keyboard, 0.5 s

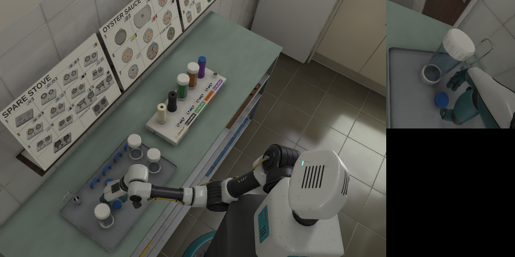R -211 1435 484, 0 100 0, -98 0 -21, 45, tips 15 17 124, 24 77 125, 7 77 125, -10 40 66, -21 39 59. Base. Camera 1485, 6 86 51, 100 -8 0

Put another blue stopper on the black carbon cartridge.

> d1 f20 s1
